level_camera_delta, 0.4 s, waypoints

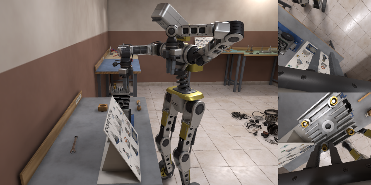R -81 384 1275, 0 100 0, 34 0 94, 24. L 167 250 1107, 0 100 0, 50 0 -87, 24. Base. Camera 1431, 0 32 95, 100 0 0

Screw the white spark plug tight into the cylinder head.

R496470521500459500500 B500500500
